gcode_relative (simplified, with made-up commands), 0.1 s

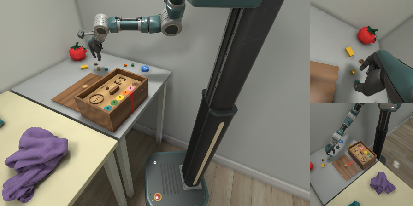R 453 -434 108, -1 1 -100, 64 -77 -1, 19, tips 14 23 124, 15 70 125, 6 44 74, -10 40 66, -22 40 59. Base. Camera 199 453 550, -7 -74 -67, -100 7 3

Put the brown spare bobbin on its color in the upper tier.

G91 G1 X8.3 Y-19.9 Z-8.7 A0.2 B0.1 C-1.2 S18.7
